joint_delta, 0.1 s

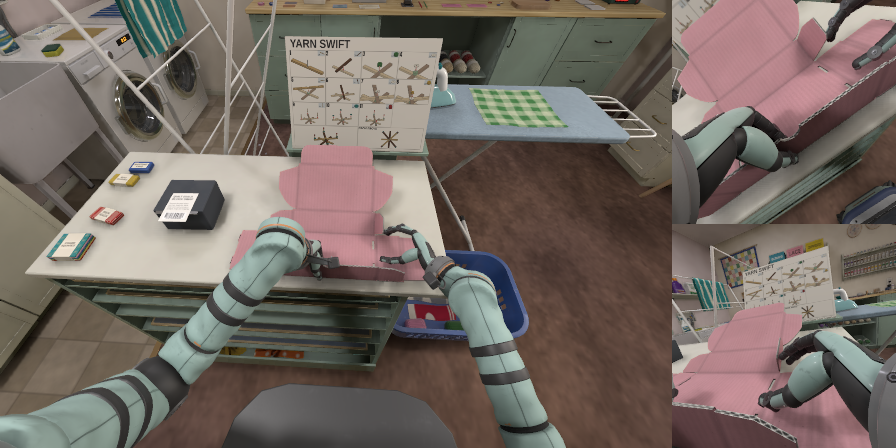R joints 2 11 -11 108 61 -40 31, 465 -90 37, 26 84 -47, 96 -16 24, 54, tips 13 6 105, 18 70 105, 3 74 105. L joints 22 13 -30 116 54 -120 89, 400 59 13, -21 -21 -95, -98 -1 22, 0, tips 11 -29 105, 16 -39 103, 3 -41 102. Torso joints 290. Base. Camera 108 4 552, 62 4 -78, 6 -100 -1

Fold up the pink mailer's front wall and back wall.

R444470515554369528563499t500500500i500499501m500499500 L495504493490488520492500t504478492i500505498m500501501 B500500500
